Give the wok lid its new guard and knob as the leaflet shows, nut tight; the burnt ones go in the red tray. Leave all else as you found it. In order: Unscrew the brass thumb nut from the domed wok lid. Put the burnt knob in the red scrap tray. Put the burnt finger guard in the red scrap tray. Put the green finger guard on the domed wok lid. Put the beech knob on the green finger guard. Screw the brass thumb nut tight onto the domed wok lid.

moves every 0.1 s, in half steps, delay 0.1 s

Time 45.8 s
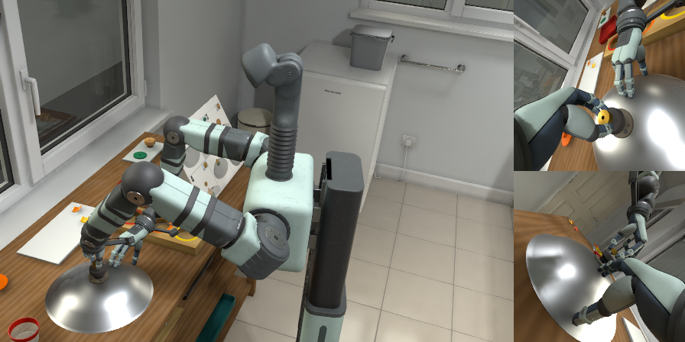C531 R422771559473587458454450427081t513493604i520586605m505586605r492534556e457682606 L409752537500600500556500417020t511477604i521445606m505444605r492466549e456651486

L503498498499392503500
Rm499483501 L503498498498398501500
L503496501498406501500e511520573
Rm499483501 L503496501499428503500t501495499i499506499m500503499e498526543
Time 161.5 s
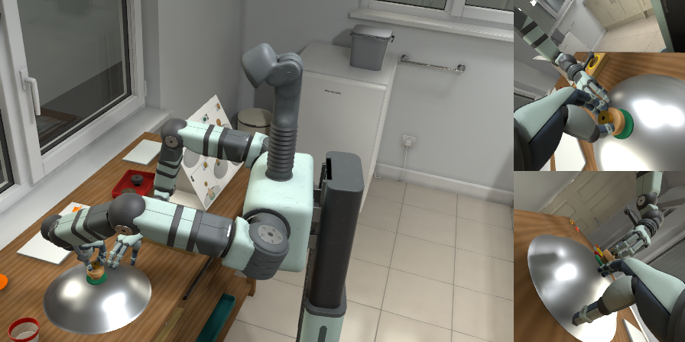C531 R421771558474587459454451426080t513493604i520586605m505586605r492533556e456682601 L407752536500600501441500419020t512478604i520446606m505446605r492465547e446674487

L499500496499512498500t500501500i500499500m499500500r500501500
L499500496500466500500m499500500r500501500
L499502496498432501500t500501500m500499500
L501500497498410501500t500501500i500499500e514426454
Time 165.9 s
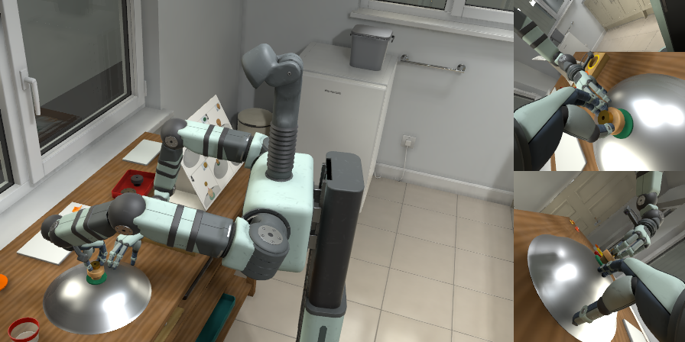C531 R421771558474587459454451426080t513493604i520586605m505586605r492533556e456682601 L407752536499600501441500420020t512478604i520445606m505445606r492464547e446674487

L502500496500510500500t500501500i500499500m500499500
L502500496500468500500
L501500497499434498500t500501500i500499500m500499500
L501500497497410499500t500501500i500499500m500499500
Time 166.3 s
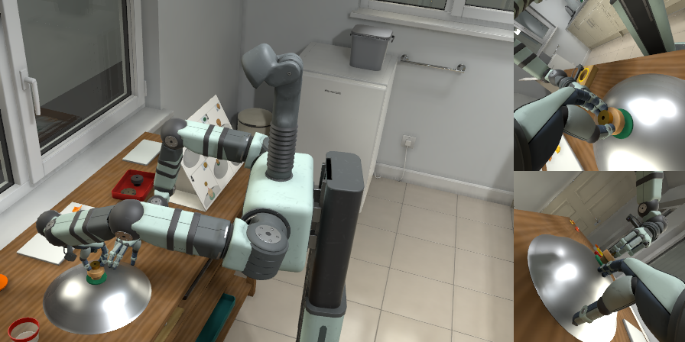C531 R421771558474587459454451426080t513493604i520586605m505586605r492533556e456682601 L407752536500600501432500427023t512479604i520444606m505444606r492464547e446677488

L501500497498398501500t500503500i500497500m500497500e521424452
L502498499499396503500t500506500i500493500m500493500r500501502
L502498499499398503500m500493499r500501504
L502498499498398501500t500503500m500496499r500500505
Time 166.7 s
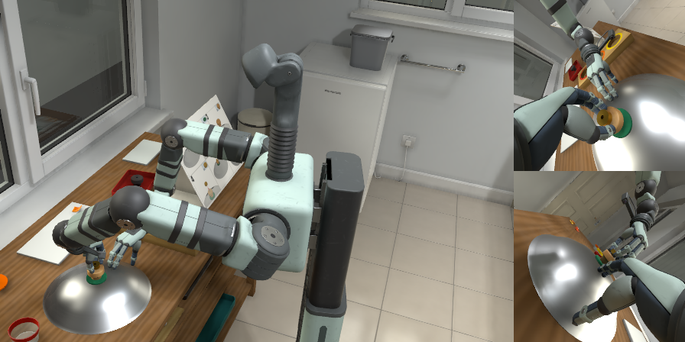C531 R421771558474587459454451426080t513493604i520586605m505585605r492533556e456682601 L407752536500600500494500400029t512482604i521440606m505440606r492464547e450662479

Rm500487501 L500498500500398500500i499499500r500501505
L500498500499396503500r500501504
L501500502499398503500r500501503
L499498503499398503500e510486564
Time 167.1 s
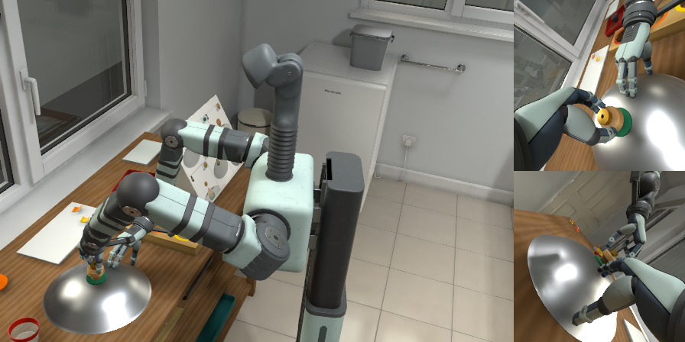C531 R421771558474587459454451426080t513493604i520586605m505585605r492533556e456682601 L408752536500600500571500429036t512485604i520437606m505436605r492466554e455652482

L498498501499398503500r500500501
L498498501499398503500
L497500502498398501500
Rm500487502 L498500501498396501500
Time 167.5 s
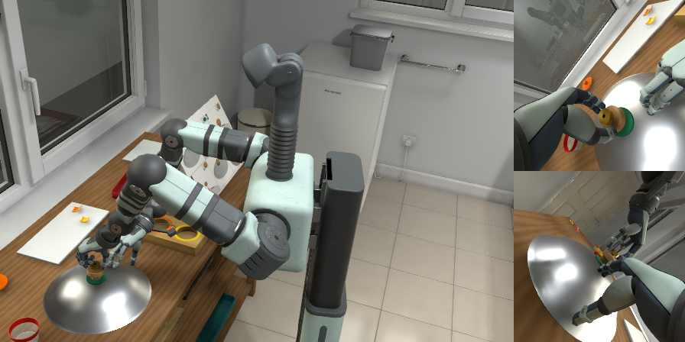C531 R421771558474587459454451426080t513493604i520586605m505586605r492533556e456682601 L408752536500600500600500497036t512485604i520437606m505436605r492466555e457653500

L500500500498398501500t500498500i500503499m500501500
L501502502498404501500t500495500i500506499m500504500
L501502502500418500500i500505500
L503502501500450500500t500496500i500504500m500504500
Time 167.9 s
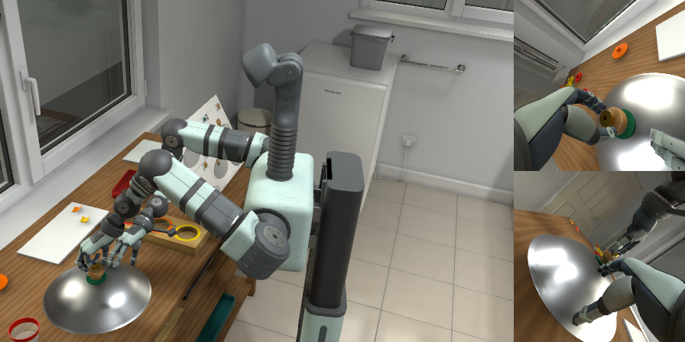C531 R421771558474587459454451426080t513493604i520586605m506586605r492533556e456682601 L407752536500600500578500562030t512482604i520441605m505438605r492466555e459663516

Rm500486501 L502502499500480500500t500496500i500504500m500504500
Lt500496500i500504500m500504500
L501500497t500496500i500499500m500504500
L501500497500502500500t500501500m500504500
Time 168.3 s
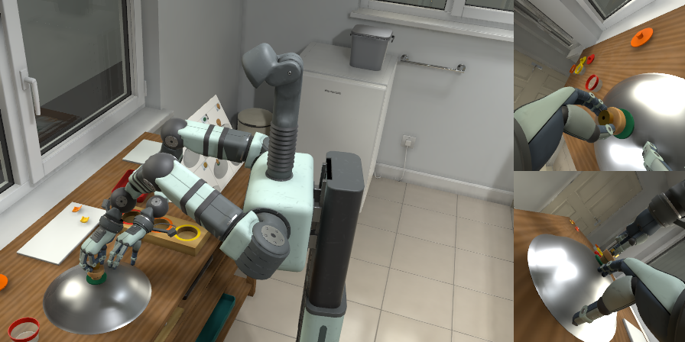C531 R421771558474587459454451426080t513493604i520586605m506586605r492533556e456682601 L407753536500600500567500574024t512479605i520444605m505442605r492466555e459665518

L501500497500508500500m500504501
L501500497500520500500t500497499i500502500m501500500
Rm499486501 L501500497502544499500t501491498i500504499m500501499r500500499
L502498499502568499500r500500497
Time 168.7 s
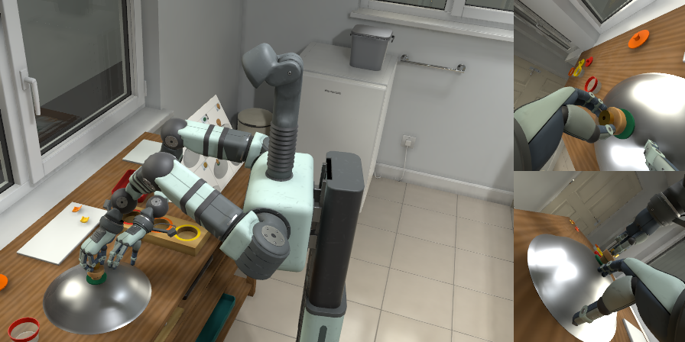C531 R421771558474587459454451426080t513493604i520586605m506586605r492533556e456682601 L407753536500600499572500569024t512480605i520442605m505445606r492466555e459663517

L501498497502586499500t500493499i500502500
L501498497502596499500i500503500m500503499
L501498497502600499500t499493499r500500498
Rm500486501 L502500499502600499500t499492498i499505499m500504499r500500498
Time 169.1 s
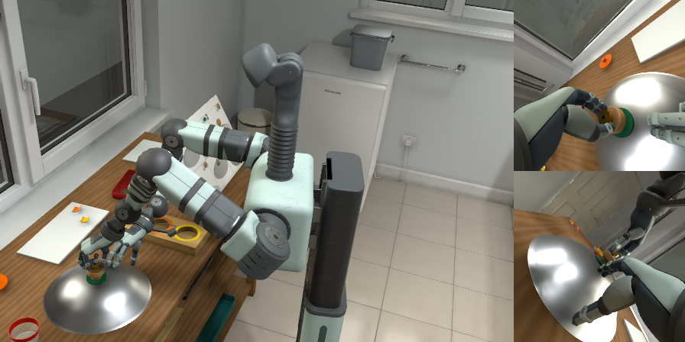C531 R421771558474587459454451426080t513493604i520586605m505586605r492533556e456682601 L408752536500600500599500517021t513477604i520443605m505444605r492466552e458654504

L502500499502600499500t499491497m500505498r500500498e486496401
L501500497502602499500t500490497i499506498r500500498
L501502497502602499500r500500498
L501500497502600499500m500506498r500499498
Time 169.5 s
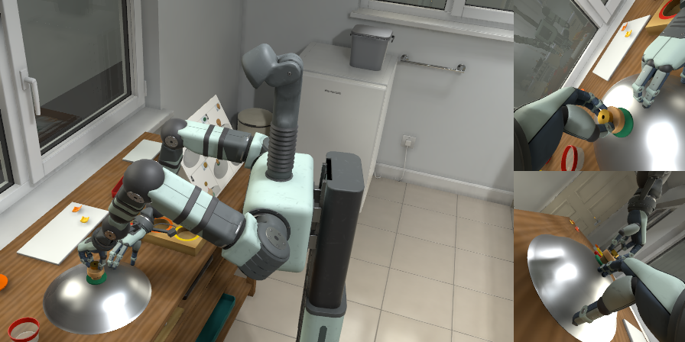C531 R421771558474587459454451426080t513493604i520586605m505585605r492533556e456682602 L407752536500600500580500440020t513476604i520443605m505444605r492466550e455652481

L501500497501602497500t500491498
L502500499501604497500
L502500499502602499500r500499499
L501500497502602499500
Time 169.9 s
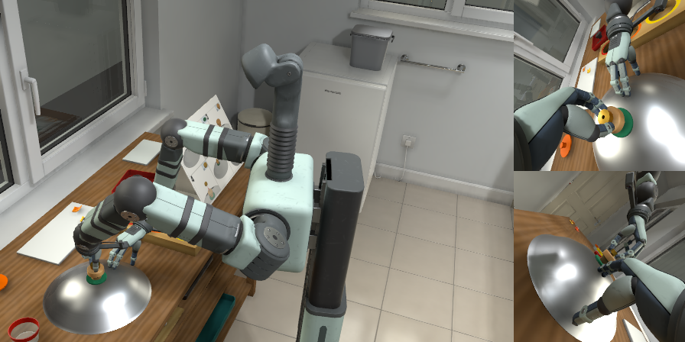C531 R421771558474587459454451426080t513493604i520586605m505585605r492533556e456682602 L407752536500600500527500404020t513477604i520444605m505444605r492465548e452657478

L501500497500602500500
L501502497500600500500
L501500497499592498500
L501500497501580497500t500493498i499504499m500504498
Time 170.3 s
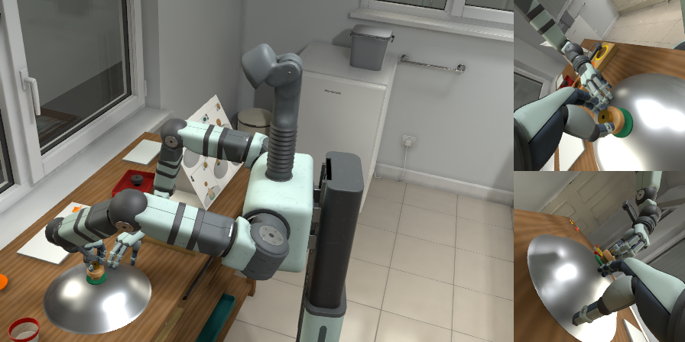C531 R421771558474587459454451426080t513493604i520586605m505586605r492533556e456682601 L407752536499600501455500411020t513477604i520444605m505444605r492464547e447670484

L503500498499546498500t500498500i500501500m500502500
L503500498500510500500t500501500i500499500m500499500
L503500498500468500500
Rm499486502 L502500496500434500500t500501500i500499500m500499500
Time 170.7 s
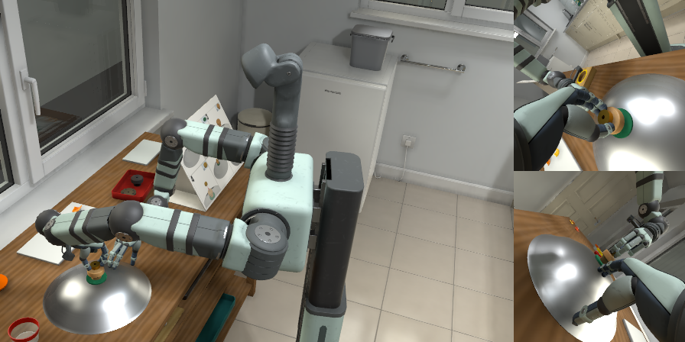C531 R421771558474587459454451426080t513493604i520586605m506586605r492533556e456682601 L407752536500600500426500433022t513478605i520443605m505444605r492464547e446680490

L501500497498412501500i500499500m500499500
L502498499498402501500t500503500i500497500m500497500e519428453
L502498499500396500500t500506500i500494500m500494500r500501502
L502498499500396500500i500495500r500501504
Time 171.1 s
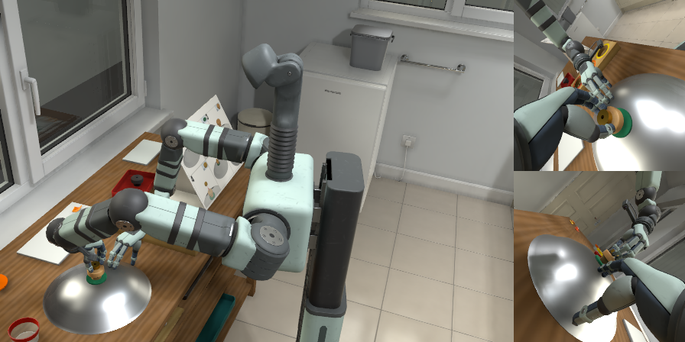C531 R421771558474587459454451426080t513493604i520586605m505586605r492533556e456682602 L407752536500600500485500401027t512480605i520440605m505441605r492464547e450662479

L500500500499398503500r500502505
L500498500499398503500m500499500r500501505
L500498500499398503500r500501504
Rm500487501 L498498501498398501500r500500503
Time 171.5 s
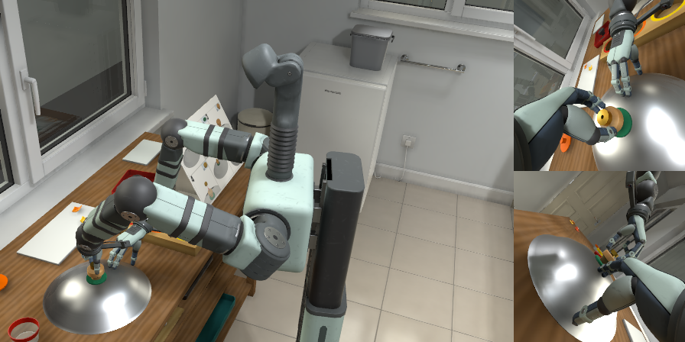C531 R421771558474587459454451426080t513493604i520586605m505586606r492533556e456682602 L408752536500600500549500413036t512484605i520436605m505436605r492466552e453655478

L498498501498398501500
L498498501499398503500
L498500501499398503500
L498500501499398503500
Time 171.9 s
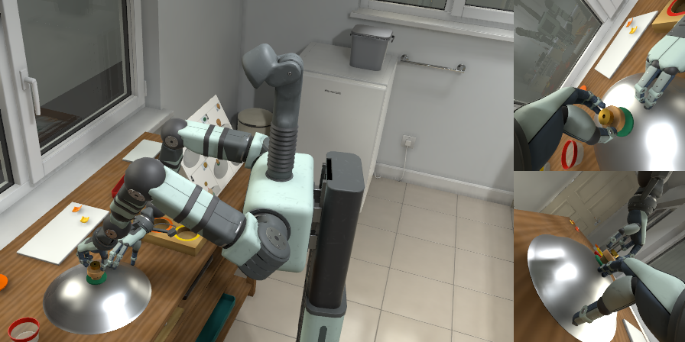C531 R421771558474587459454451426080t513493604i520586605m505586605r492533556e456682602 L408752536500600500595500469036t512485605i520436605m505436605r492466555e456651490

L498500501498398501500
L498500501498398501500t500498500i500501500m500502500
L500502500498402501500t500495500i500505500m500505500
L503502501500418500500t500495500m500505500
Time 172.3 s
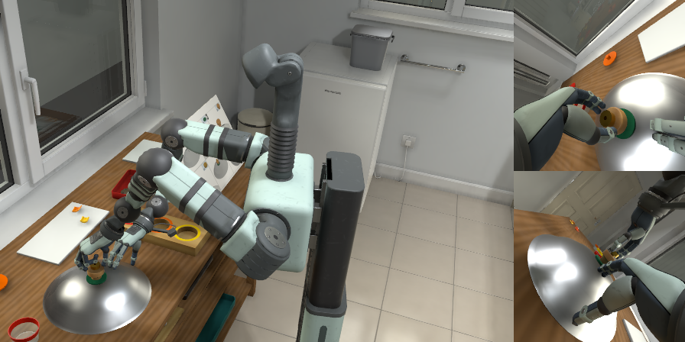C531 R421771558474587459454451426080t513493604i520586605m505586605r492533556e456682601 L407752536500600500587500550034t512484605i520437605m505437605r492466555e459660513

L503502501500450500500t500495500i500505500m500505500
Rm500486501 Lt500496500i500504500m500505500
Lt500496500i500504500m500505500
L501500497500500500500t500501500i500504500m500505500
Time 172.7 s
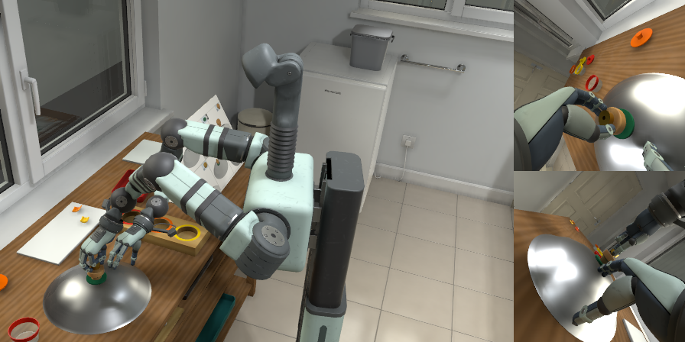C531 R421771558474587459454451426080t513493604i520586605m505586605r492533556e456682601 L407753536500600500568500574024t512479605i520442605m505443605r492466555e459665518

Li500505500m500506500
L501500497500508500500t500496499i500501500m500501499
L502500499500520500500t501490498i499501499m500502498r500500499
L502500499502544499500t501487497i499502499m500503498r500500497
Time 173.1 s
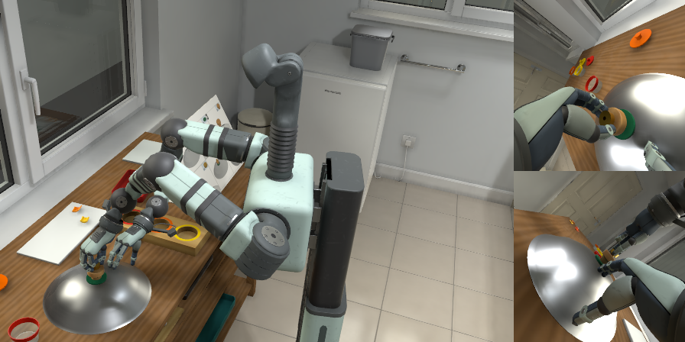C531 R421771558474587459454451426080t513493604i520586605m506586605r492533556e456682601 L407752536500600499571500571022t513480605i520445606m505446606r492466555e459664518

L499500498502568499500t500490498
Rm499486501 L499498498502586499500i500504499e489456430
L501498497502598499500t500492498r500500498
L501500497502600499500r500500498
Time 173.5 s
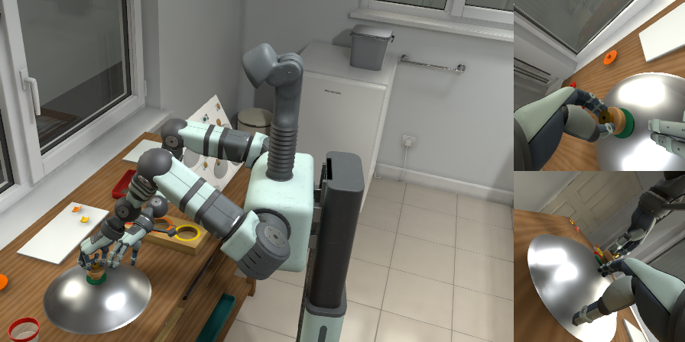C531 R421771558474587459454451426080t513493604i520586605m505586605r492533556e456682601 L407752536500600500597500526021t513478604i520444605m505445605r492466552e458656508

L502500499502600499500t499492498r500500498
L502500499501600497500r500500498
L502500499501602497500r500499498
L502502499502602499500
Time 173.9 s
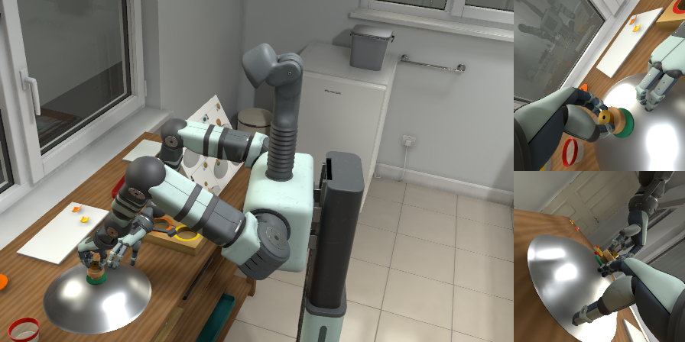C531 R421771558474587459454451426080t513493604i520586605m505586605r492533556e456682601 L407752536500600499589500455020t513478604i520444605m505445605r492466550e456651489

L502502499502600499500t499493498
L502500499501602497500
L502502499501604497500r500499499
L501502497502602499500
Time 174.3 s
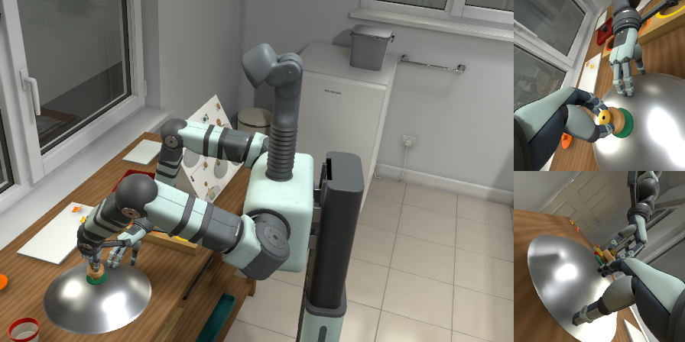C531 R421771558474587459454451426080t513493604i520586605m505585605r492533556e456682602 L407752536500600500536500407020t512478604i520444605m505445605r492465549e453655479

L501500497502602499500
L501502497502602499500
Rm500487501 L501502497502598499500
L501500497499590498500
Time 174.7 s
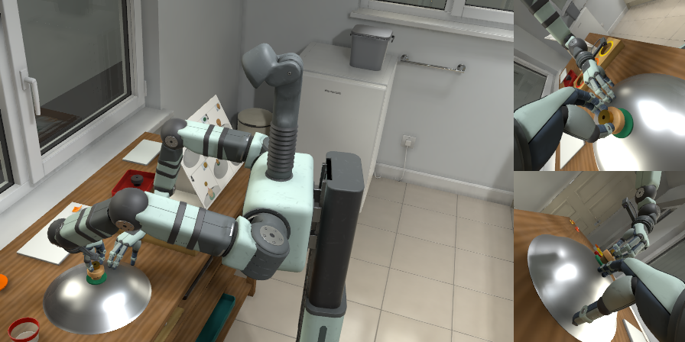C531 R421771558474587459454451426080t513493604i520586605m505586605r492533556e456682601 L407752536500600501462501407020t512477604i521444605m505445605r492464548e448667482

L501500497499578498500t500495499i499503499m500504498
L502502496500548500500t500499500i500501500m500502500
L502500496500510500500t500501500i501500500m500499500
L502500496499468498500i500499500
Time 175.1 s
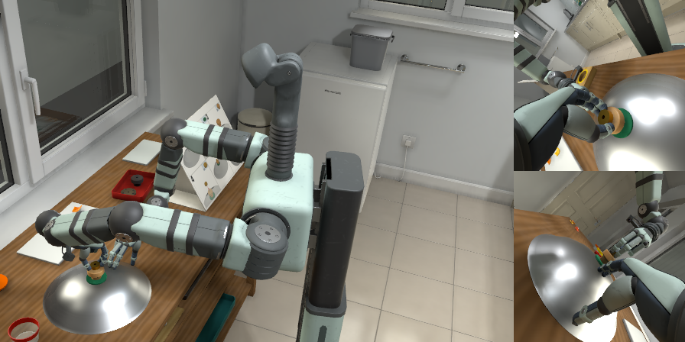C531 R421771558474587459454451426080t513493604i520586605m506586605r492533556e456682601 L407752536500600501425500433021t513478604i521443605m505444606r492464548e446680490

L502500496497434499500t500501500m500499500
L502500499498410501500t500501500i499499500e514424457
L502498499498398501500t500503500i500497500m500498500
L502498499500396500500t500506500i500494500m500493499r500501502
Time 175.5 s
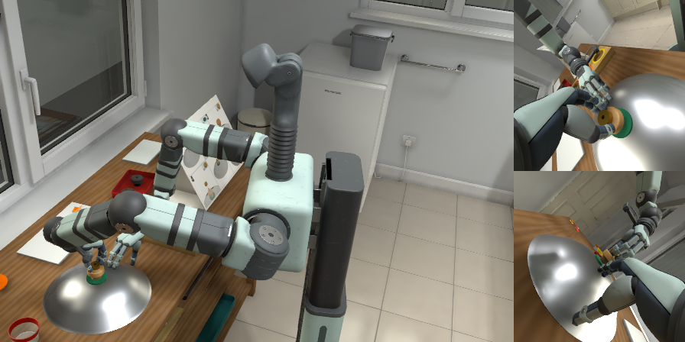C531 R421771558474587459454451426080t513493604i520586605m505586605r492533556e456682601 L407752536500600500467500406024t512479604i520442605m505442606r492464548e447670484

L502498499501398502500r500501504
L502500499499398503500m500496500r500502505
Rm500487502 L500500500498398501500m500499500r500501505
L500498500498398501500i499500500
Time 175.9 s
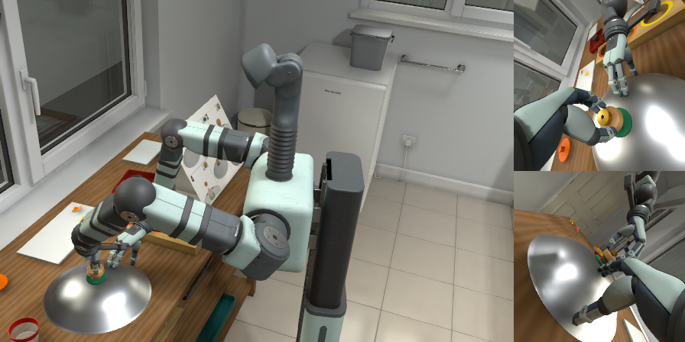C531 R421771558474587459454451426080t513493604i520586605m505586605r492533556e456682601 L407752536501600500549500413036t512485604i521436605m505436605r492466553e453655478

L500498500499398503500r500500502e514476541
L499498503499398503500
L498498501499398503500r500500501
L498498501498398501500
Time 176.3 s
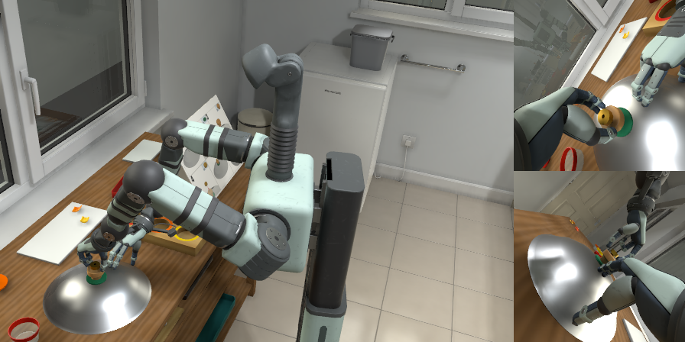C531 R421771558474587459454451426080t513493604i520586605m505586605r492533556e456682602 L408752536500600500592500460036t512485604i520437605m505436605r492466555e455651486

L498498501498396501500
L498500501498396501500
L500500500499398503500t500499500i500502500m500502500
Rm500486501 L500502500499404503500t500495500i500505500m500505500
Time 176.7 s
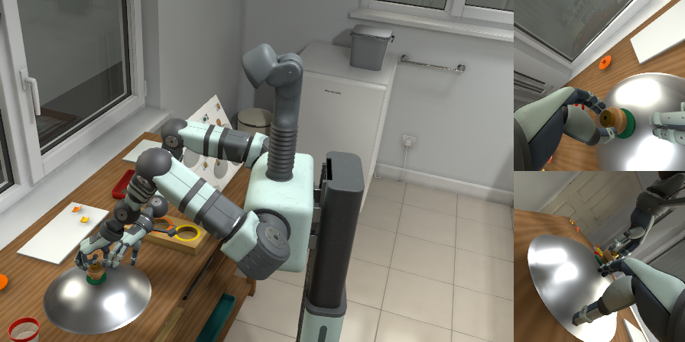C531 R421771558474587459454451426080t513493604i520586605m505586605r492533556e456682601 L407752536500600500594500533036t512485604i520437605m505436605r492466555e458654505

L502502499500418500500
L503502501500450500500i500505500m500505500
Rm499485501 Lt500496500i500505500m500505500
Li500505500m500505500
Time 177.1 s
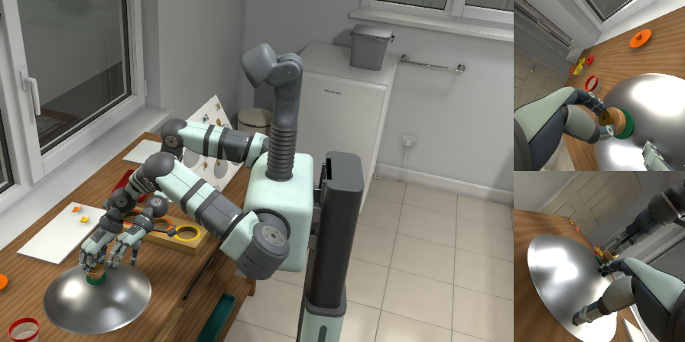C531 R421771558474587459454451426080t513493604i520586605m506586605r492533556e456682601 L407753536500600500568500574025t512480604i520443605m505443605r492466555e459664518

L501500497500500500500t500497500i500505500m500505500
L501500497500502500500t500501500i500500499m500505500
L501500497500508500500t500497499i500502499m500501499
L502500499500520500500t501492499i500504499m500502499r500500498
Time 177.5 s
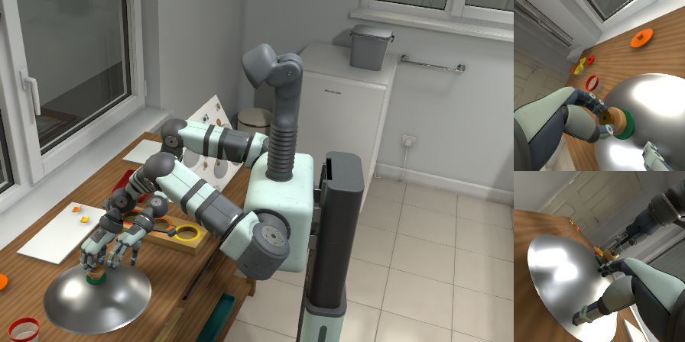C531 R421771558474587459454451426080t513493604i520586605m505586605r492533556e456682601 L407752536500600500568501573023t513480604i520444605m505446606r492466555e459664518

L502500499501544497500t501493499i500504500m500501499
L499500498501568497500t500495499i499503499r500500497
L501500497502586499500t499496499i499503499e489456430
L502500499502596499500r500500498
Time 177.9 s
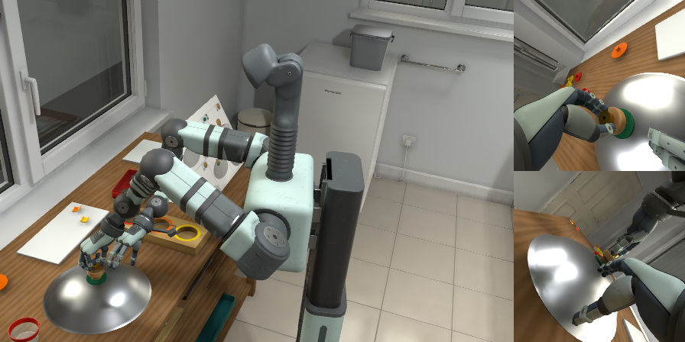C531 R421771558474587459454451426080t513493604i520586605m505586605r492533556e456682601 L407752536500600500594500534021t513479604i520445605m505445605r492466553e458656508

L502500499502598499500r500499498
L503500498502600499500t499495499m500502499
Rm500486502 L503500498501600497500t499494499i500504499m500503499r500499498
L503502498501602497500
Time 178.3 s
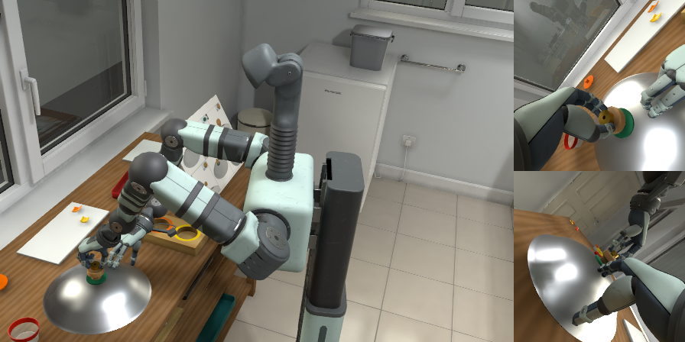C531 R421771558474587459454451426080t513493604i520586605m505586605r492533556e456682601 L407752536500600500596500472021t513478604i520444605m505445605r492465551e457651494

L503502498502600499500i499505499r500499498
L503502498503602498500
L502502499501604497500t498496499
L501502497501604497500
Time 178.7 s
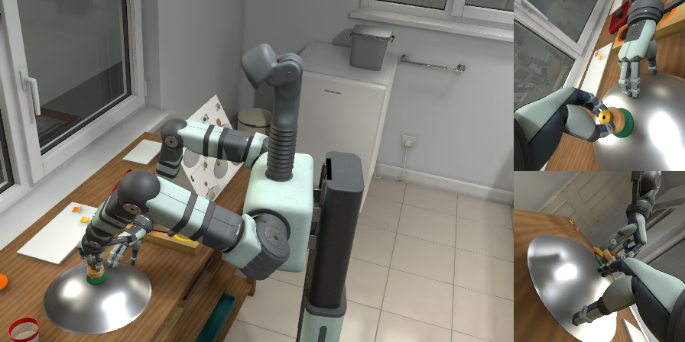C531 R421771558474587459454451426080t513493604i520586605m505586605r492533556e456682602 L407752536499600500544500410021t514478604i520444606m505445605r492464549e453655478

L503502498501602497500
L502502496501602497500
Rm499486501 L502502496501604497500
L502502496501602497500
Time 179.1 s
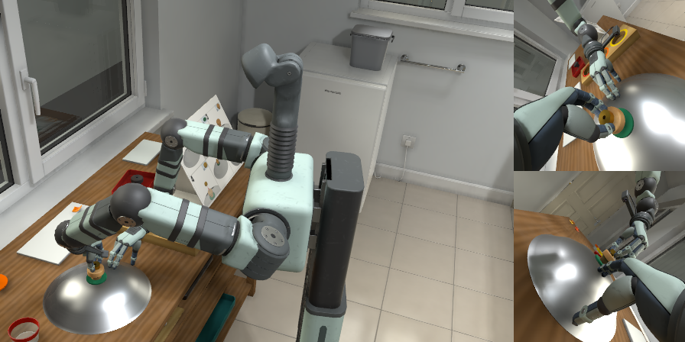C531 R421771558474587459454451426080t513493604i520586605m506586606r492533556e456682602 L407752536500600500481500402021t513478604i520444606m505445605r492464549e450662480

L499502496500592500500
L499502496500578500500t499496499i500504499
L502502496499546498500t500499500i500502500m500501500
L502502496499512498500t500501500i500501500m500499500
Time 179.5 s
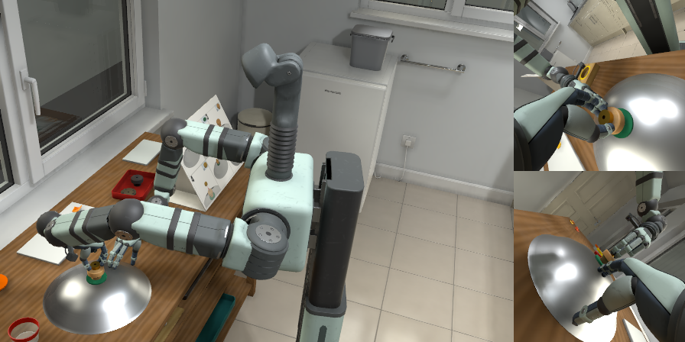C531 R421771558474587459454451426080t513493604i520586605m505586605r492533556e456682602 L407752536500600501427500432021t513478604i520444606m505445605r492464549e446678489

L502500496500468500500i499500500
L501500497500434500500t500501500i500499500m500499500
L501500497498414501500t500501500i500498500m500499500e512428458
Rm500486500 L499498498498404501500t500503500i500496500m500497500
